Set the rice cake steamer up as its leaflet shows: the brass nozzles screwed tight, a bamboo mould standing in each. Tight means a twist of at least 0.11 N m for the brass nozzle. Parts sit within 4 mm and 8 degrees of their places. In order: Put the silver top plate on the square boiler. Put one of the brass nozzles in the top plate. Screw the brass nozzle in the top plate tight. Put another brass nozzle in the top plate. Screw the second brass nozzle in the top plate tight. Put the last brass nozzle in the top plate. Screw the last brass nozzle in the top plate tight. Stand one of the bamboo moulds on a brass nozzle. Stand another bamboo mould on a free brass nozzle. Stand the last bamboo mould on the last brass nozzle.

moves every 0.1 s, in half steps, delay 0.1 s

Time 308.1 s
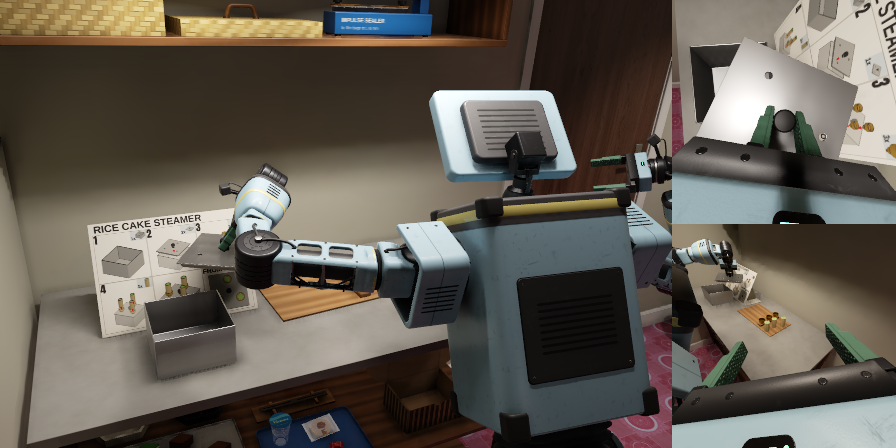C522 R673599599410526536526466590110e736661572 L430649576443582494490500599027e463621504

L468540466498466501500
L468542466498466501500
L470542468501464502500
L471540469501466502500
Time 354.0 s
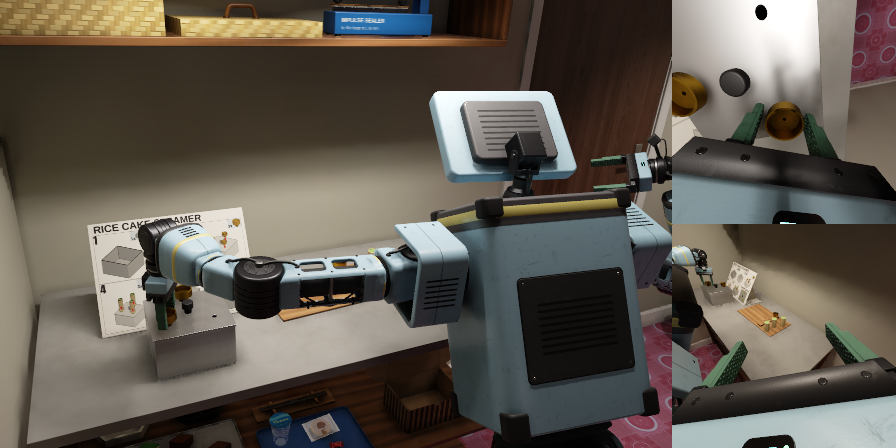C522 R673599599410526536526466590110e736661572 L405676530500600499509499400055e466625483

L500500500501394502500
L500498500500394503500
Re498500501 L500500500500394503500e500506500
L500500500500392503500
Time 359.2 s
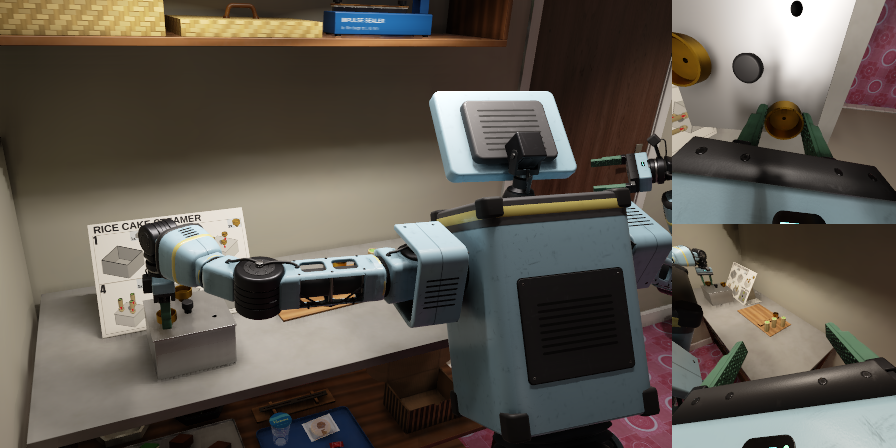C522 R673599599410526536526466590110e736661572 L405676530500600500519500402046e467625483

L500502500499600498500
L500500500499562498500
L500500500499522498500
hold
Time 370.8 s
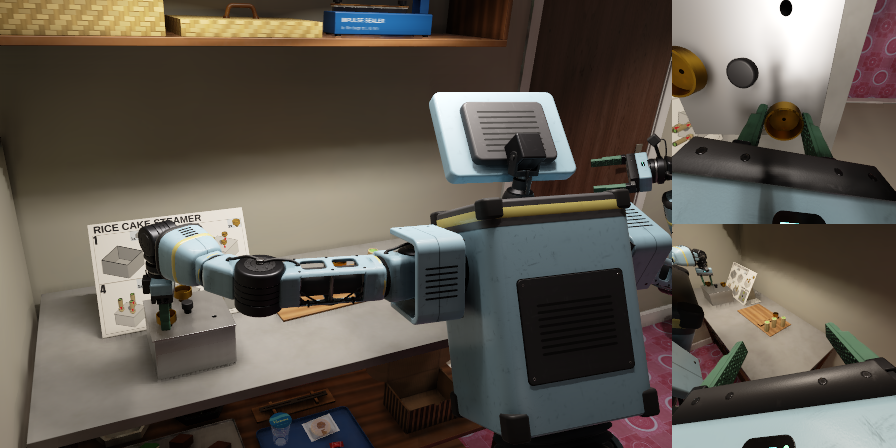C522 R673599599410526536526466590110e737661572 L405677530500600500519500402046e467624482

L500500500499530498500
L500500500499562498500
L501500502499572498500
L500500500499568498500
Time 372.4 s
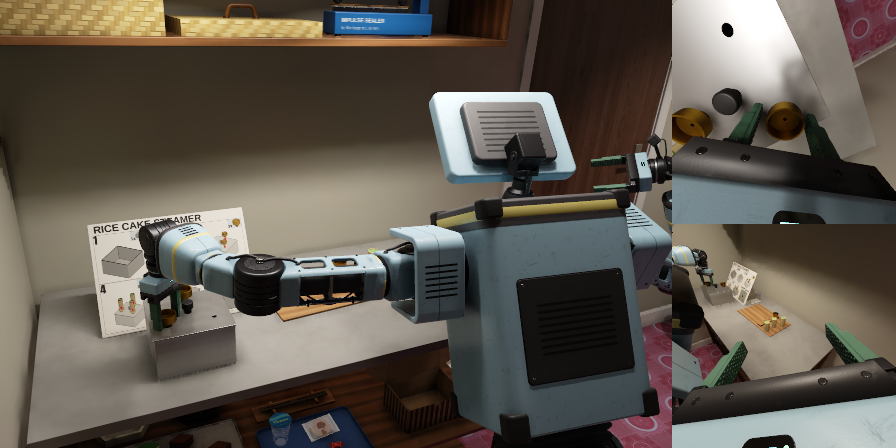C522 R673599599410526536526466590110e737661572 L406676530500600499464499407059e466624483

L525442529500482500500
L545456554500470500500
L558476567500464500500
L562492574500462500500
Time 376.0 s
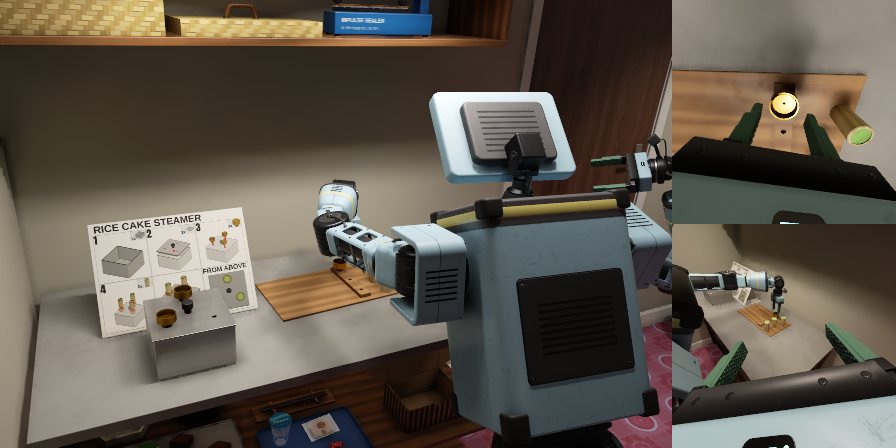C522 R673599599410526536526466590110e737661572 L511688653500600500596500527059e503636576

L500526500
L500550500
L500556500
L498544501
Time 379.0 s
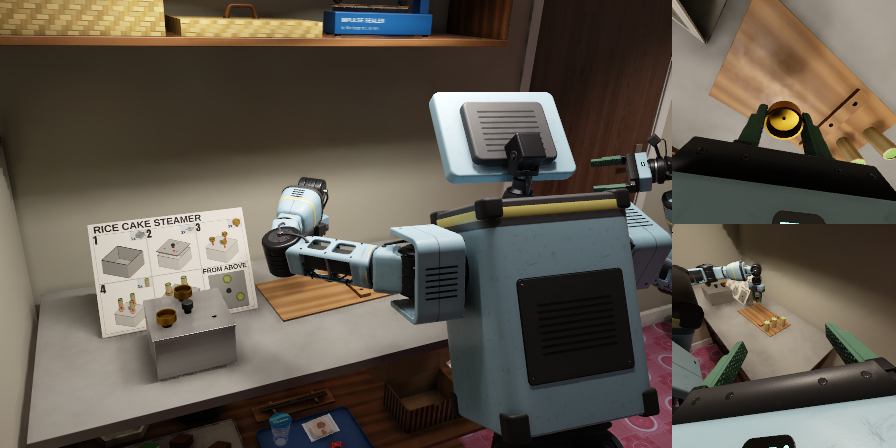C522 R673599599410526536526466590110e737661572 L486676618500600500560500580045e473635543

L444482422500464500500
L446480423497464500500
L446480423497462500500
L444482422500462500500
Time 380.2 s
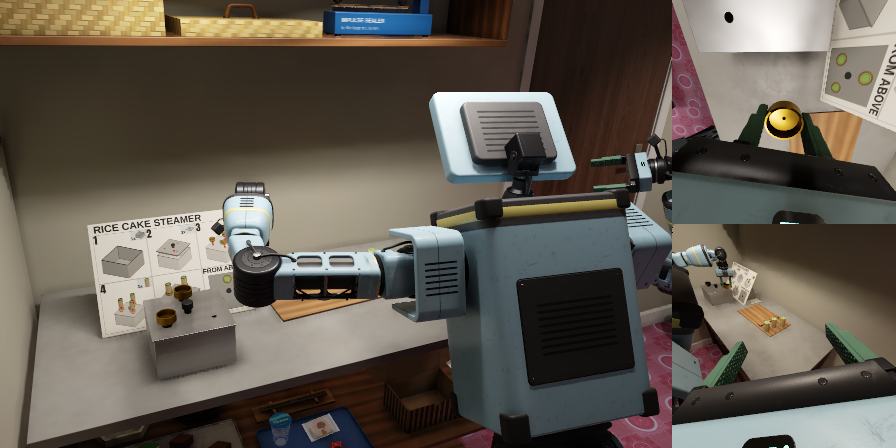C522 R673599599410526536526466590110e737661572 L449664567500600500479500598045e464625493

L446486423500464500500
L444490422500464500500e512492452
L448498427498466501500
L462514446498474501500
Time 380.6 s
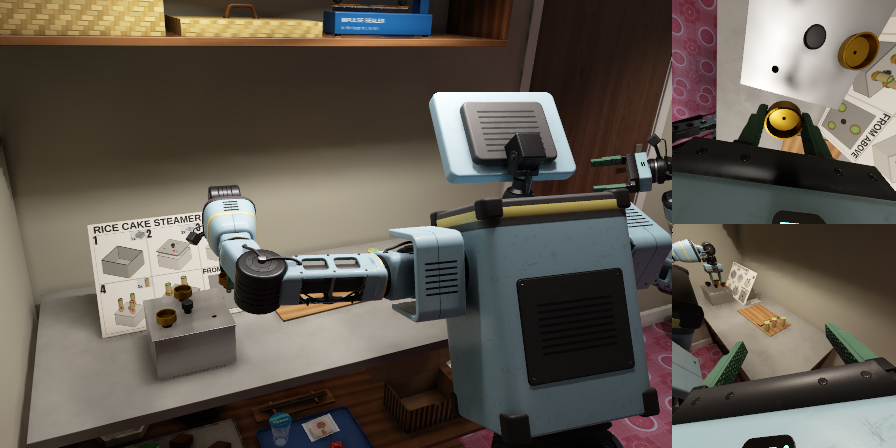C522 R673599599410526536526466590110e737661572 L437661550500600500453500588045e467621480

L477524467500484500500
L490518485500492500500
hold
hold
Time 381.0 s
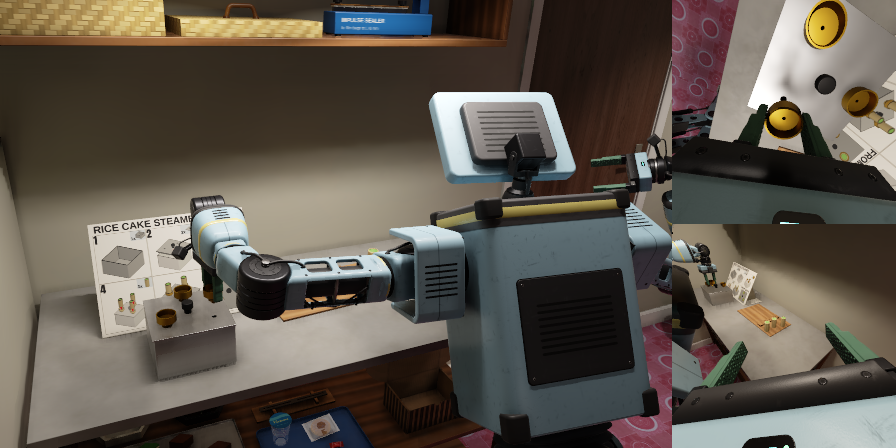C522 R673599599410526536526466590110e737661572 L431665541500600500441500580045e469620475

hold
L503520500
L503542500
L502542499
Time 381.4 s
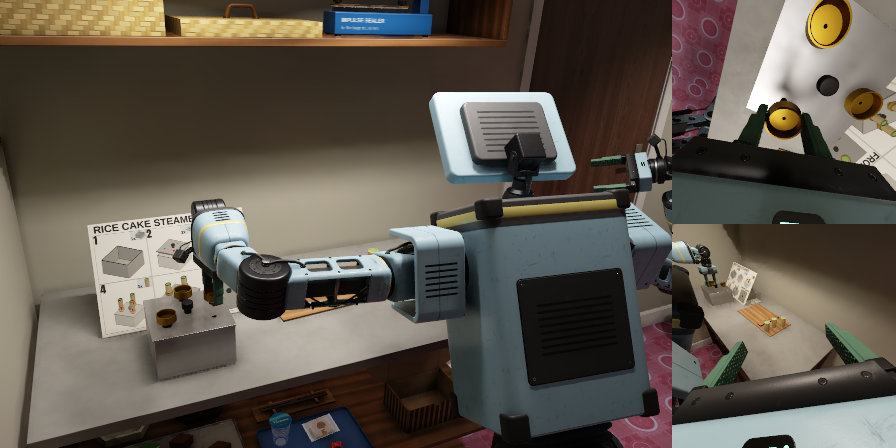C522 R673599599410526536526466590110e737661572 L431668541500600500441500580045e469620475

L502532499
L500524500
L500516500500506500500
L500508500500542500500
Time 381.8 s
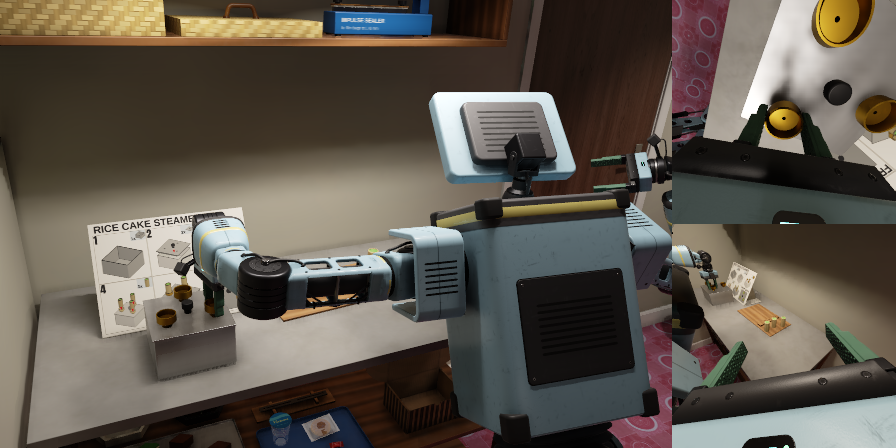C522 R673599599410526536526466590110e737661572 L431675541500600500441500581046e470620474

L500504500500582500500
L500504500500600500500
L500504500499604498500e500504500
L500504500499602498500
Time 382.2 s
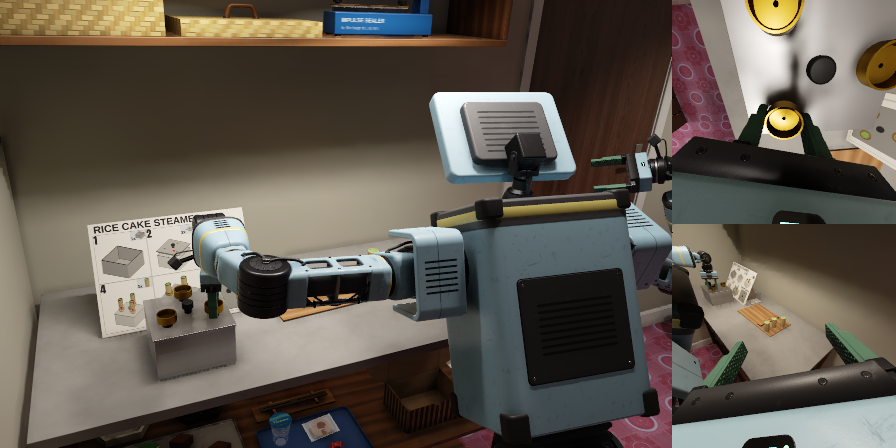C522 R673599599410526536526466590110e737661572 L431675541500600500497500600045e470620474

L500504500499602498500
L500504500499604498500e500502500
L500504500499604498500
L500504500499604498500
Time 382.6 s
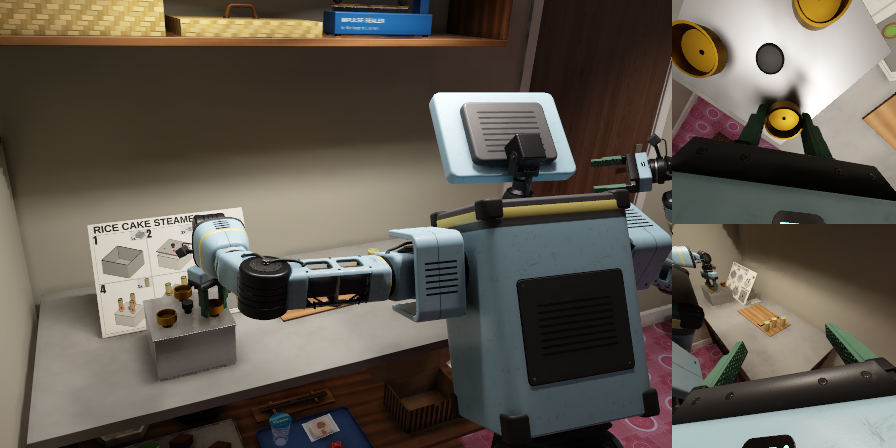C522 R673599599410526536526466590110e737661572 L431675541500600500568500573045e470620474

L500504500499602498500e498506501
L500504500499602498500
L500504500499602498500
L502504499499604498500
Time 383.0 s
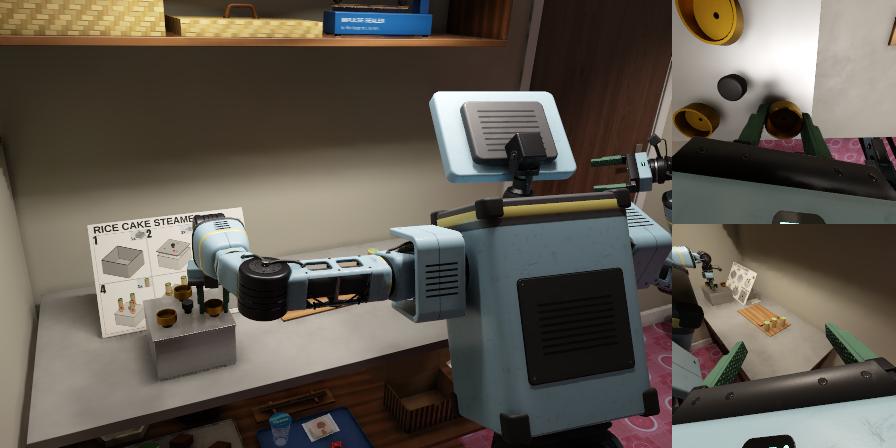C522 R673599599410526536526466590110e737661572 L431675541500600500600500505045e470621474

L502504499499604498500
L502504499499602498500
L500504500499604498500e498508504
L500502500496602498500
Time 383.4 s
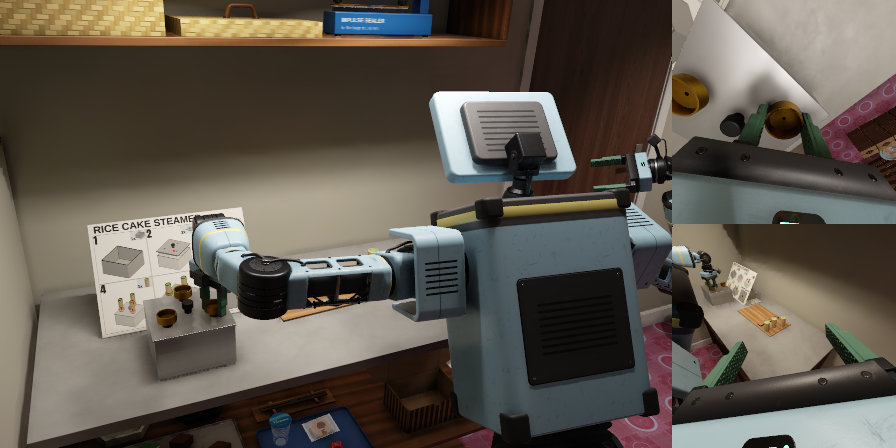C522 R673599599410526536526466590110e737661572 L431675541500600501581501441045e470620474

L502502499497602500500
L502502499499604498500
L502502499498602497500
L502502499497602500500
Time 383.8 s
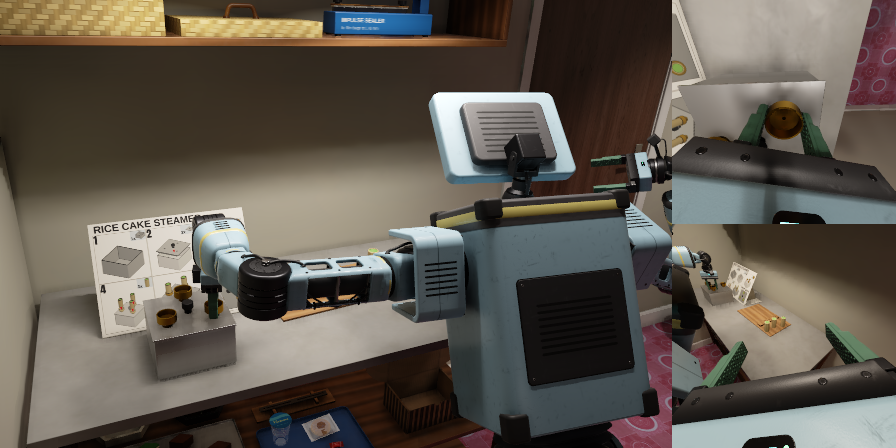C522 R673599599410526536526466590110e737661572 L431675541500600501506501400045e470620474

L502502499497602500500e496510505
L502502499497602500500
L500502500497594500500
L500502500497558500500
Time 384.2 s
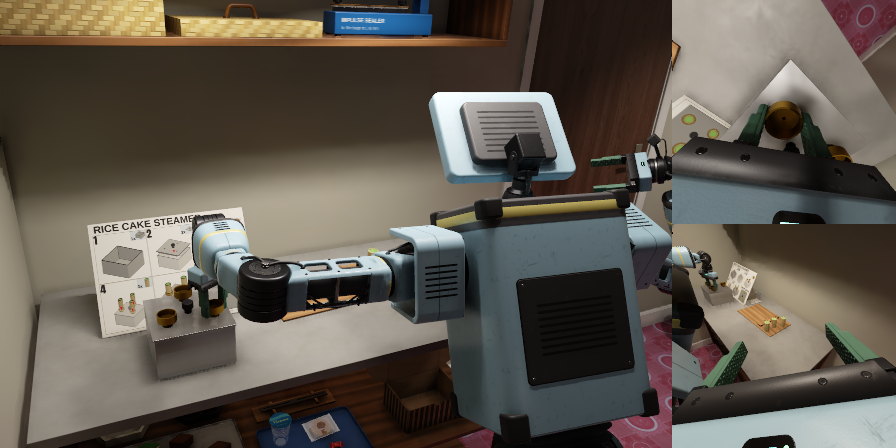C522 R673599599410526536526466590110e737661572 L431675541500600501435500424045e470621474

L500502500497520500500
hold
hold
L500502500500496500510
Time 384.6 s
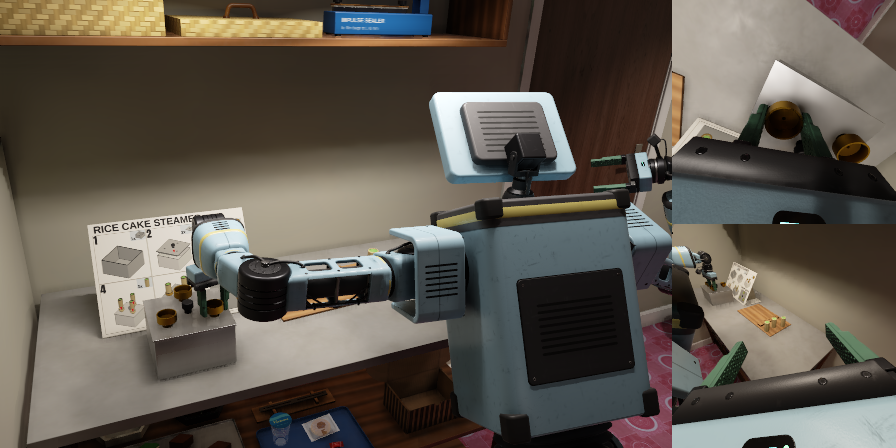C522 R673599599410526536526466590110e737661572 L431675541500600500423500437045e470621474

L500502500500486500500
L500500500498450501500
L500500500498412501500
L500500500500396500500
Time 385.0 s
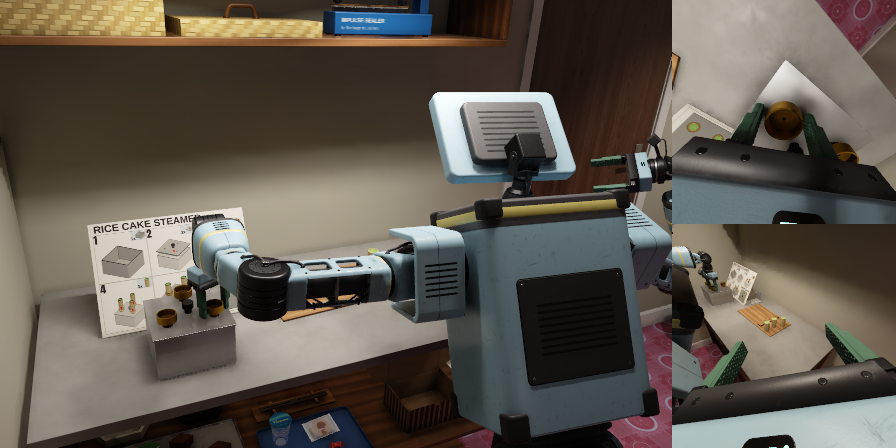C522 R673599599410526536526466590110e737661572 L431676541500600500442500418055e470621474

L500500500501394502500e500506497
L500500500500394503500
L500500500500392500500
L500500500500392500500
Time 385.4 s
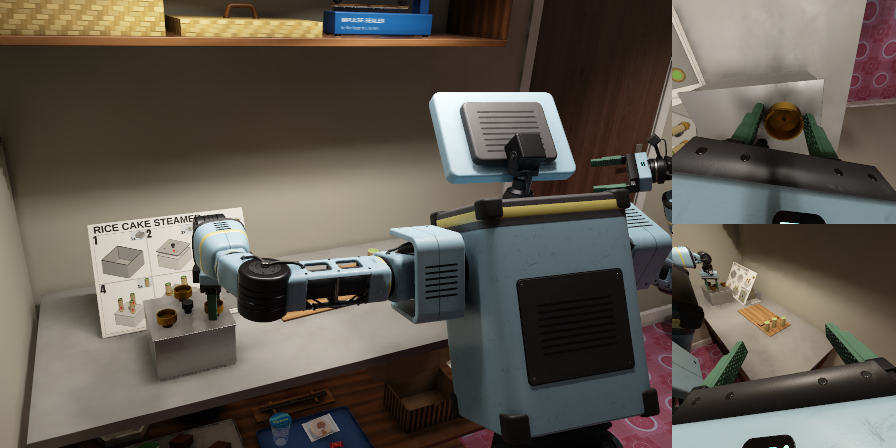C522 R673599599410526536526466590110e737661572 L431676541500600500520500402055e470621474

L500500500501392502500
L500500500500394503500
L500498500501392502500e498506501
L500500500501394502500
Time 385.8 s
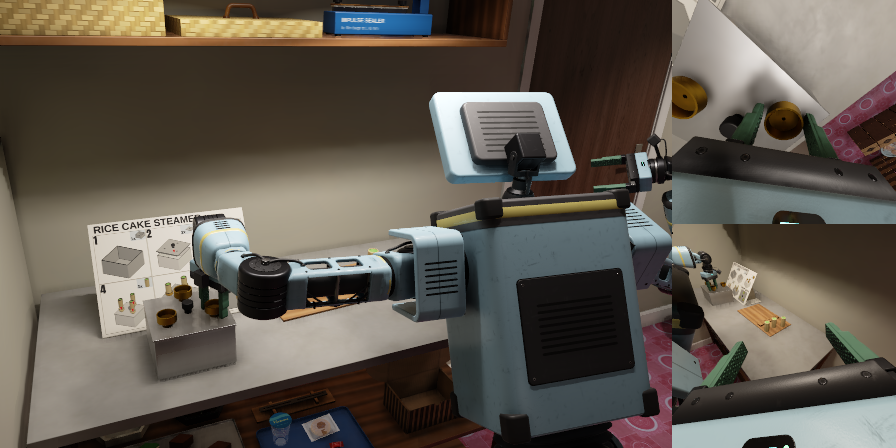C522 R673599599410526536526466590110e737661572 L431676541500600500585500448055e470620474

L500500500500394500500
L500502500500392500500
L500500500500392503500
L500500500500392503500
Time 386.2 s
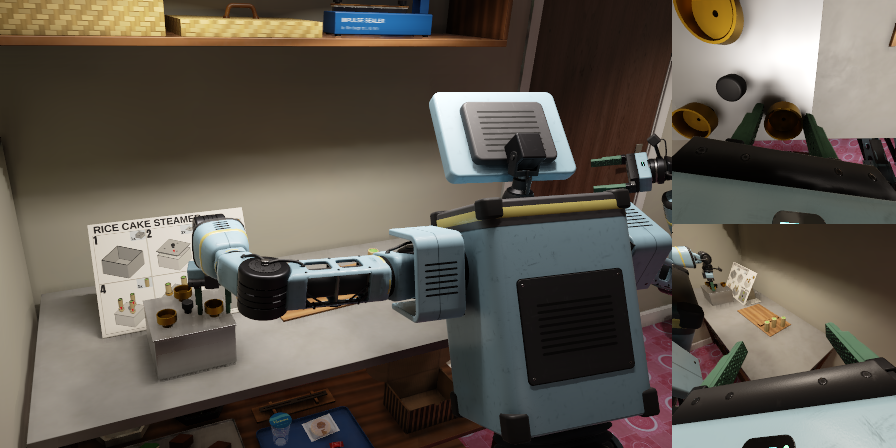C522 R673599599410526536526466590110e737661572 L431676541500600500596500527055e470621474

L500500500501394502500e498506501
L500500500500394500500
L500500500500392500500
L500500500501392502500
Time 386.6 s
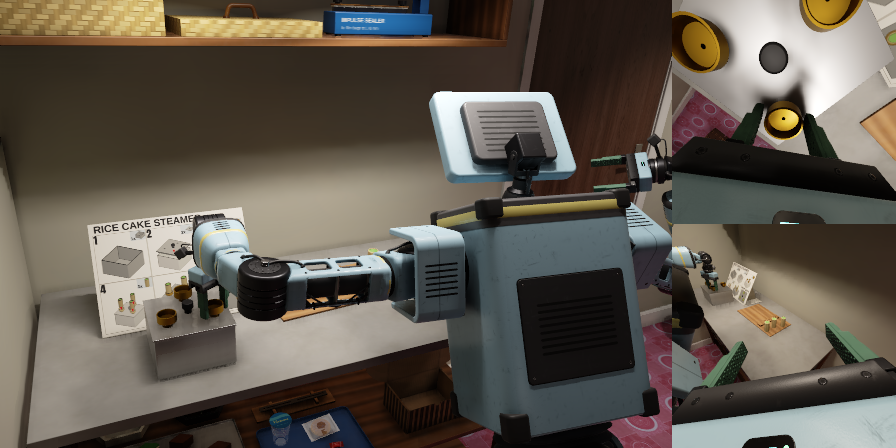C522 R673599599410526536526466590110e737661572 L431676541500600499547501588055e470621474

L500500500500392503500
L500500500500394500500
L500500500500394500500e500504500
L500500500501392502500
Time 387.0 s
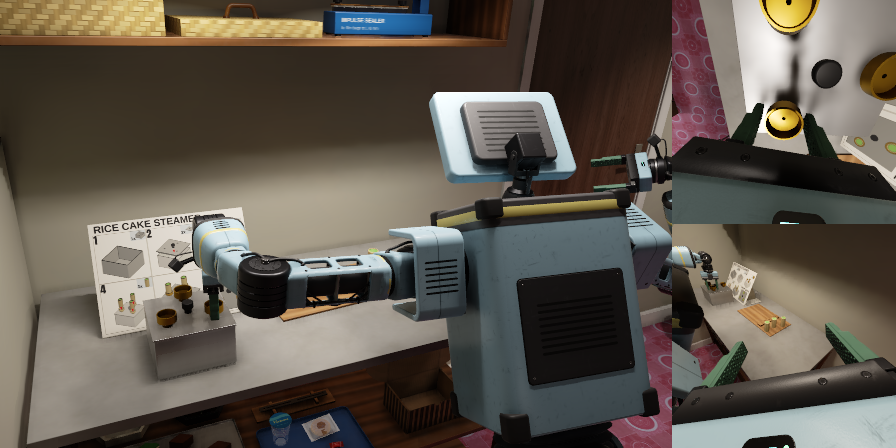C522 R673599599410526536526466590110e737661572 L431676541500600499467501595055e470620474

L500500500501392502500
L500500500500392500500
L500500500500392500500e498506501
L500500500498394501500
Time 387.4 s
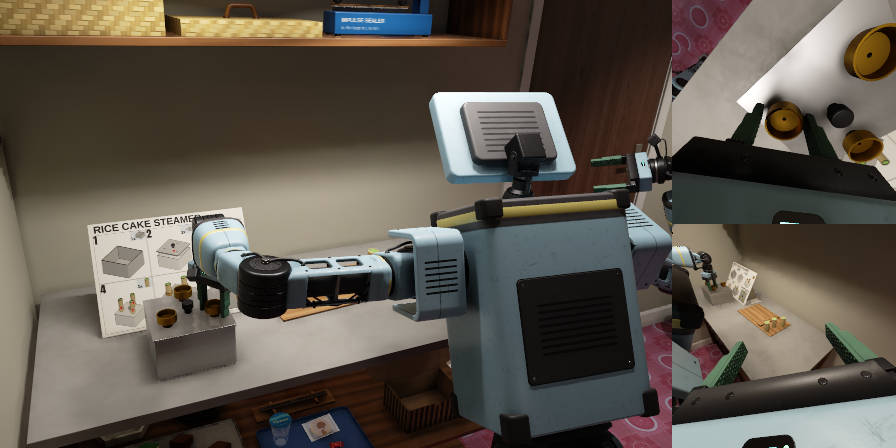C522 R673599599410526536526466590110e737661572 L431676541500600500409500540055e470620474

L500500500498402501492
L500502500500442500500
L500500500500492500492
L500500500500546500492
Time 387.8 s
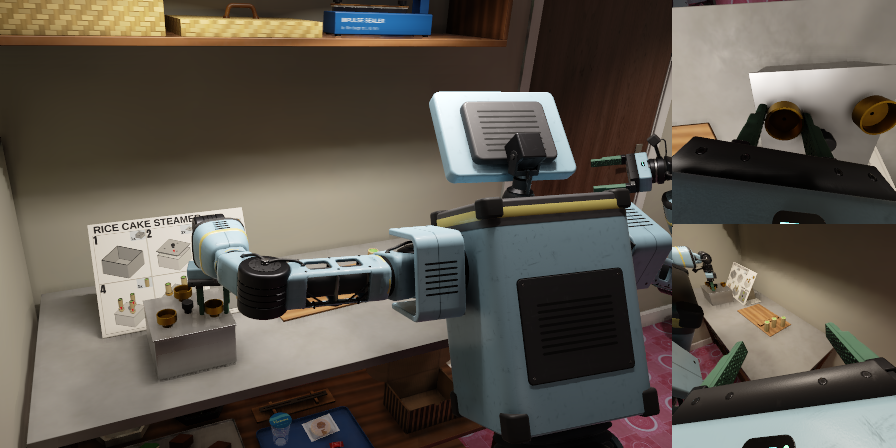C522 R673599599410526536526466590110e737661572 L431676541500600500401500486047e470620474

L500500500500588500500
L500500500502604499492
L500500500500608497500e500504500
L500500500499606498500
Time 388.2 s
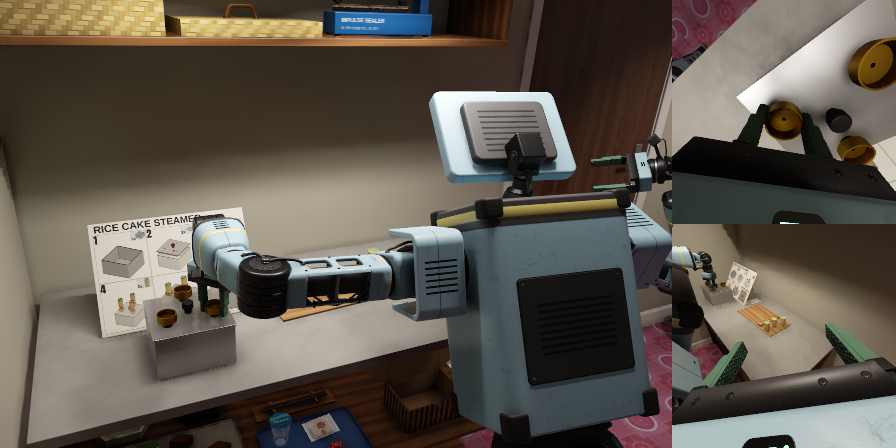C522 R673599599410526536526466590110e737661572 L431676541500600500413500549046e470620474

L500500500499606498500
L500500500499608498500
L500500500499608498500e500502500
L500500500499608498500
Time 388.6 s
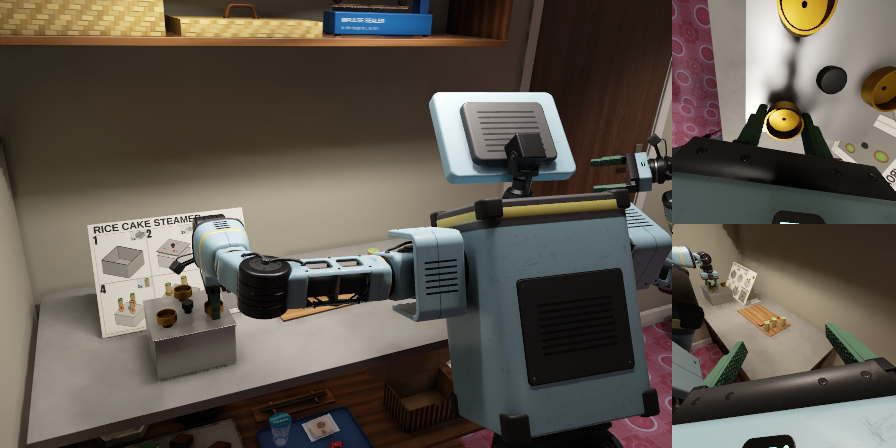C522 R673599599410526536526466590110e737661572 L431676541500600500477500597046e470620474

L500500500497606500500
L500500500497608500500e498504504
L500500500497608500500
L500500500499606498500
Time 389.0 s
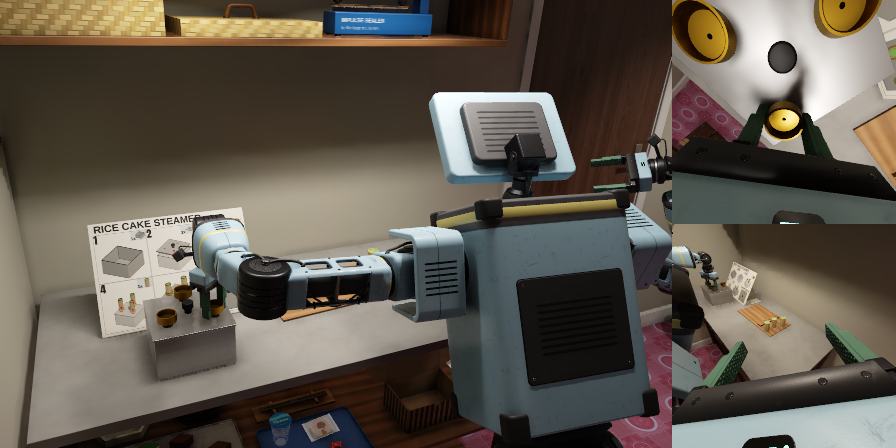C522 R673599599410526536526466590110e737661572 L431676541500600500546500589046e470620474

L500500500499606498500
L500500500500608500500e498506501
L500500500500608500500
L500500500499608498500
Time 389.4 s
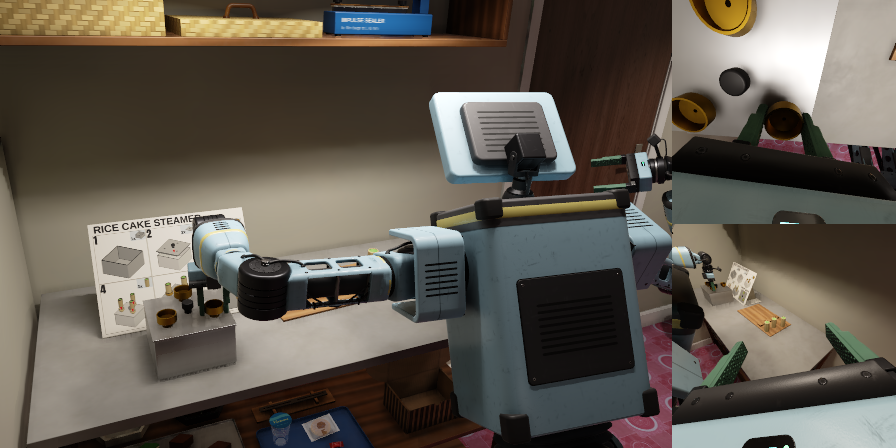C522 R673599599410526536526466590110e737661572 L431676541500600500599500517046e470621474

L500500500499606498500
L500500500499606498500
L501500502500608497500e500502500
L501500502500608497500
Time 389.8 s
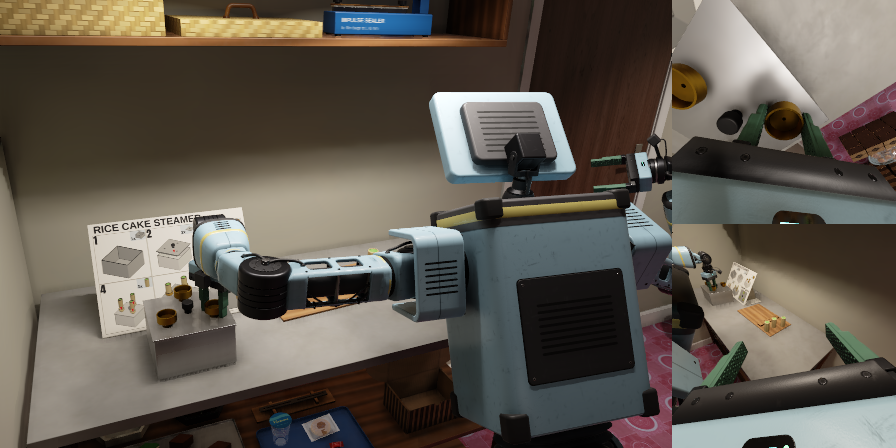C522 R673599599410526536526466590110e737661572 L431676541499600500580501440046e470620474

L500500500499608498500
L500500500499606498500e500502500
L502500499499606498500
L502500499499608498500
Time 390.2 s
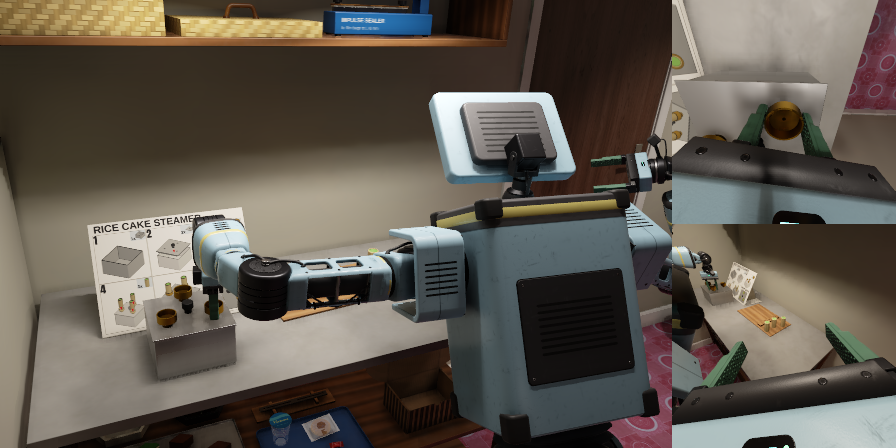C522 R673599599410526536526466590110e737661572 L431676541500600501511501401046e470620474

L502500499499608498500e496508505
L500500500497606500500
L500500500497598500500
L500500500499562498500
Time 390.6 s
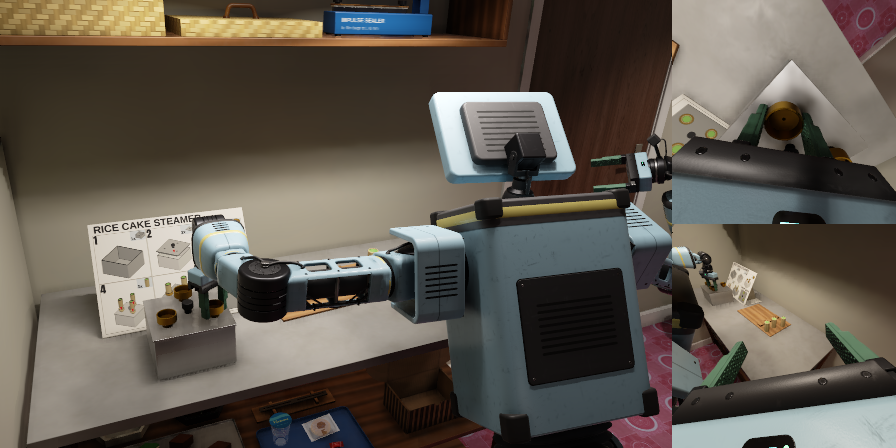C522 R673599599410526536526466590110e737661572 L431676541500600500443500418046e470621474

L500500500500522500500
hold
hold
L500500500500496500510
L500500500500486500509
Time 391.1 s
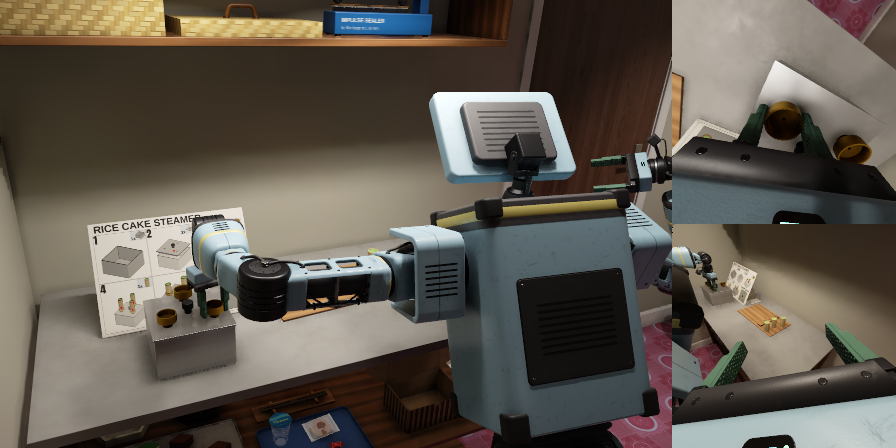C522 R673599599410526536526466590110e737661572 L431676541500600500423500437046e470621474

L500500500498450501500
L500500500498412501500
L500500500501396502500
L500500500501394502500e500504497
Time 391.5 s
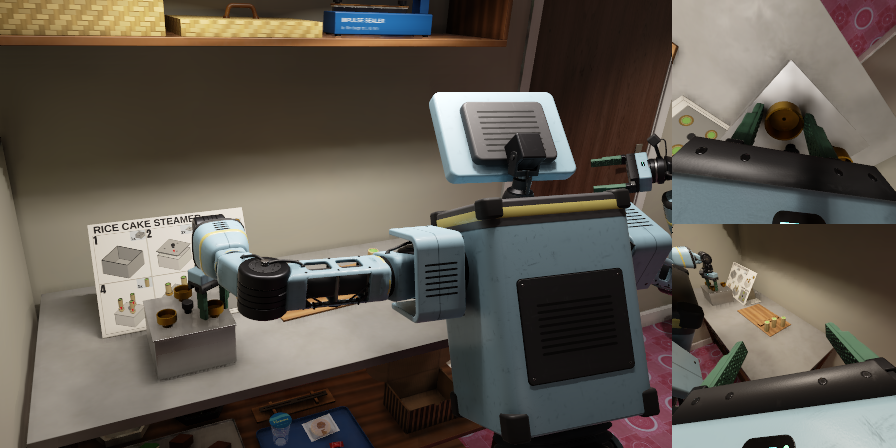C522 R673599599410526536526466590110e737661572 L431676541500600499451500413055e470621474

L500498500501394502500
L500500500500394500500
L502502499500392500500
L500500500501392502500
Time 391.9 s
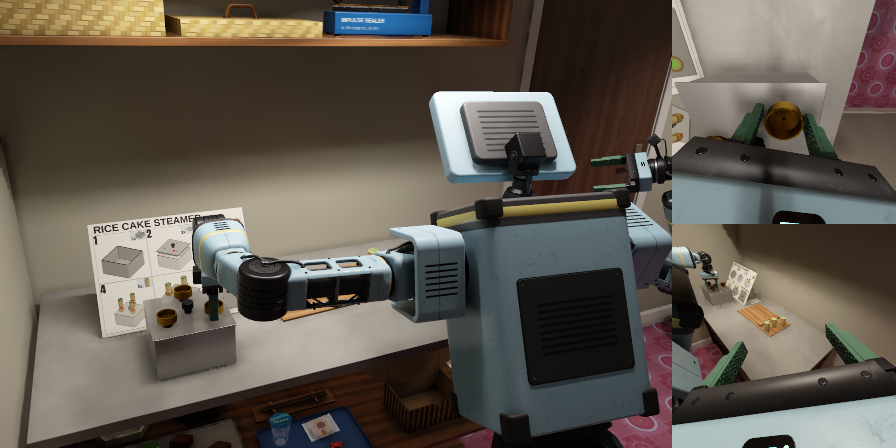C522 R673599599410526536526466590110e737661572 L431676541500600500529500404055e470621474

L500500500500392503500e500502500
L500500500500392500500
L500500500500394500500
L500498500501392502500
